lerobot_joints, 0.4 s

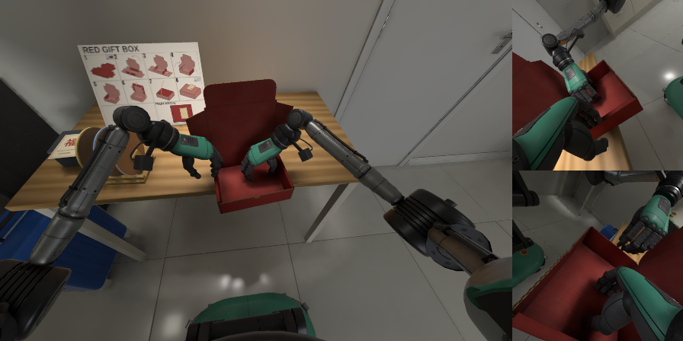R joints 52 29 -44 84 79 -81 -61, 511 -76 777, 0 0 -100, -9 100 0, 47, tips 15 16 125, 21 78 125, 4 78 125, -12 78 121, -27 80 109. L joints 42 28 -27 103 66 -89 -41, 488 88 840, 2 1 -100, -16 99 0, 28, tips 15 -25 124, 21 -68 125, 4 -69 125, -13 -69 122, -27 -71 109. Torso joints 204. Base. Camera 155 -10 1246, 63 -9 -77, -12 -99 2
{"right_j1.pos": 52.2, "right_j2.pos": 28.7, "right_j3.pos": -43.6, "right_j4.pos": 83.9, "right_j5.pos": 79.2, "right_j6.pos": -81.5, "right_j7.pos": -60.5, "right_grip.pos": 49, "right_thumb_x.pos": 15.1, "right_thumb_y.pos": 15.8, "right_thumb_z.pos": 124.6, "right_index_x.pos": 21.1, "right_index_y.pos": 77.7, "right_index_z.pos": 125.4, "right_middle_x.pos": 3.8, "right_middle_y.pos": 77.9, "right_middle_z.pos": 125.2, "right_ring_x.pos": -12.3, "right_ring_y.pos": 78.0, "right_ring_z.pos": 121.4, "right_little_x.pos": -27.0, "right_little_y.pos": 79.8, "right_little_z.pos": 109.1, "left_j1.pos": 41.6, "left_j2.pos": 27.6, "left_j3.pos": -27.0, "left_j4.pos": 103.2, "left_j5.pos": 66.5, "left_j6.pos": -89.1, "left_j7.pos": -41.1, "left_grip.pos": 29, "left_thumb_x.pos": 14.9, "left_thumb_y.pos": -25.4, "left_thumb_z.pos": 124.5, "left_index_x.pos": 20.7, "left_index_y.pos": -67.8, "left_index_z.pos": 125.0, "left_middle_x.pos": 4.0, "left_middle_y.pos": -68.6, "left_middle_z.pos": 125.3, "left_ring_x.pos": -12.8, "left_ring_y.pos": -69.3, "left_ring_z.pos": 121.7, "left_little_x.pos": -27.3, "left_little_y.pos": -71.1, "left_little_z.pos": 109.5, "t1.pos": 203.6, "forward.pos": 0.0, "left.pos": 0.0, "turn_left.pos": 0.0}

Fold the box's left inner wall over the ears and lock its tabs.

{"right_j1.pos": 51.9, "right_j2.pos": 28.3, "right_j3.pos": -44.4, "right_j4.pos": 82.7, "right_j5.pos": 78.4, "right_j6.pos": -81.1, "right_j7.pos": -61.1, "right_grip.pos": 56, "right_thumb_x.pos": 14.2, "right_thumb_y.pos": 14.3, "right_thumb_z.pos": 124.5, "right_index_x.pos": 21.1, "right_index_y.pos": 83.9, "right_index_z.pos": 125.5, "right_middle_x.pos": 3.9, "right_middle_y.pos": 81.5, "right_middle_z.pos": 126.5, "right_ring_x.pos": -12.2, "right_ring_y.pos": 78.1, "right_ring_z.pos": 121.4, "right_little_x.pos": -27.0, "right_little_y.pos": 79.9, "right_little_z.pos": 109.1, "left_j1.pos": 41.4, "left_j2.pos": 27.5, "left_j3.pos": -27.2, "left_j4.pos": 102.5, "left_j5.pos": 66.2, "left_j6.pos": -88.8, "left_j7.pos": -41.7, "left_grip.pos": 30, "left_thumb_x.pos": 14.6, "left_thumb_y.pos": -25.2, "left_thumb_z.pos": 124.4, "left_index_x.pos": 20.9, "left_index_y.pos": -69.0, "left_index_z.pos": 125.4, "left_middle_x.pos": 3.5, "left_middle_y.pos": -68.5, "left_middle_z.pos": 125.4, "left_ring_x.pos": -12.8, "left_ring_y.pos": -69.3, "left_ring_z.pos": 121.6, "left_little_x.pos": -27.3, "left_little_y.pos": -71.7, "left_little_z.pos": 109.6, "t1.pos": 202.8, "forward.pos": 0.0, "left.pos": 0.1, "turn_left.pos": 0.0}
